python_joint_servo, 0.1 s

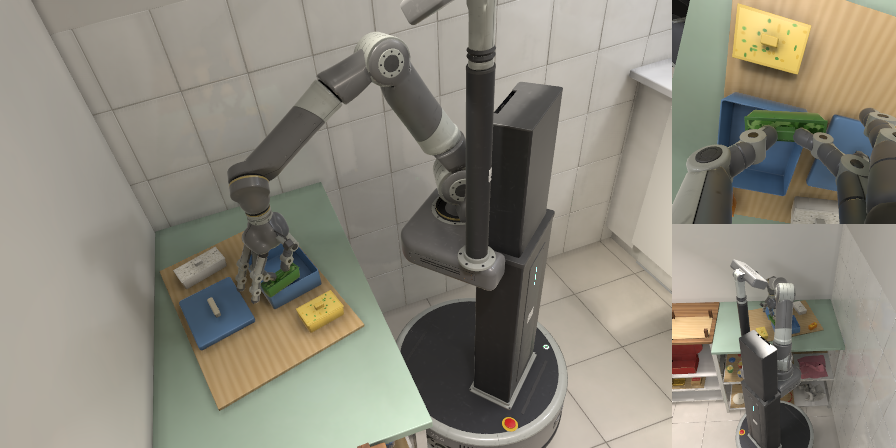R joints -36 20 23 102 -29 70 -34, 358 424 134, 0 0 -100, 22 97 0, 18, tips 0 -20 175, 30 95 176, 0 21 177, -30 99 175. Torso joints 660. Base. Camera -412 986 1019, 53 -56 -64, -80 -58 -16
arm.servo_j([-0.626, 0.349, 0.406, 1.787, -0.501, 1.222, -0.589])
arm.gripper.move(0.018)
arm.move_thumb(0.000, -0.020, 0.175)
arm.move_index(0.030, 0.095, 0.176)
arm.move_middle(0.000, 0.021, 0.177)
arm.move_ring(-0.030, 0.099, 0.175)
torso.move(0.660)
base.move(0.000, 0.000, 0.000)

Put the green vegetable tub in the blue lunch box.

arm.servo_j([-0.624, 0.334, 0.378, 1.804, -0.483, 1.214, -0.472])
arm.gripper.move(0.003)
arm.move_thumb(0.000, -0.008, 0.171)
arm.move_middle(0.000, 0.002, 0.170)
arm.move_ring(-0.030, 0.098, 0.176)
